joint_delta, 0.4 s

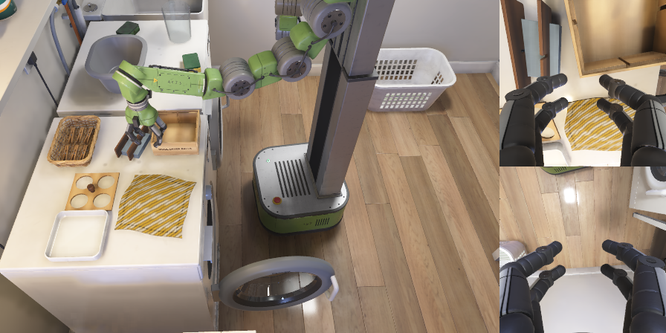R joints 104 -33 46 90 136 126 41, 10 -482 795, 0 -3 -100, 99 -17 0, 50, tips 18 -33 146, 18 33 147, -18 33 147, -18 -33 146. L joints 7 31 34 44 55 -142 30, 633 266 949, 0 0 -100, -95 31 0, 40, tips 18 28 147, 18 -28 147, -18 -28 147, -18 28 147. Torso joints 725. Base. Camera 436 1158 1914, -9 -60 -79, -99 15 0

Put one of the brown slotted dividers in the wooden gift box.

R501499500501500500499501t500500500i500500500m500500500r500499501 L501498502502502499500501t500500500i500500500m500500500r500500500 B512486439
